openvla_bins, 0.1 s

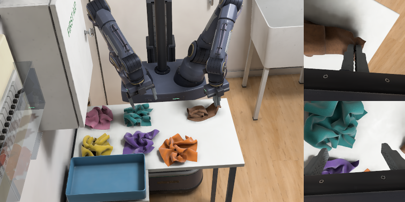R -35 2 1772, 23 72 65, 90 -41 14, 100. L 312 11 1837, 14 74 66, 93 -33 18, 3. Base. Camera 2169, -5 -75 -66

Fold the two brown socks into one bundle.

128 128 128 128 128 128 232 121 126 123 129 134 126 13 128 128 128
